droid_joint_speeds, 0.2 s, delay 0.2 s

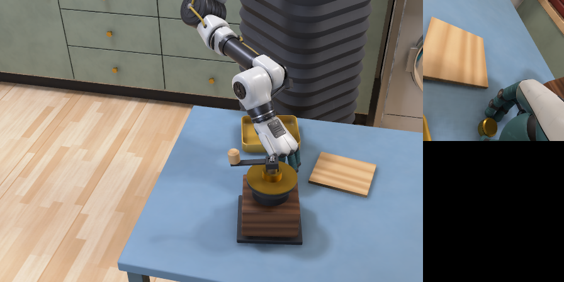R joints -10 36 96 36 -47 -1, 399 -414 18, 0 0 -100, 100 8 0, 27, tips 16 25 124, 24 67 126, 6 68 125, -10 40 66, -22 39 59. Torso joints 424. Base. Camera 1186 -1091 902, -68 41 -61, 54 84 -3

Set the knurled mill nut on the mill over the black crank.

[0.00, 0.00, 0.00, 0.00, 0.00, 0.00, 0.81, 0.004, -0.016, 0.001, -0.004, 0.002, 0.001, 0.000, -0.016, 0.000, 0.000, 0.000, 0.000, 0.000, 0.000, 0.000, 0.000, 0.000, 0.000, 0.00]
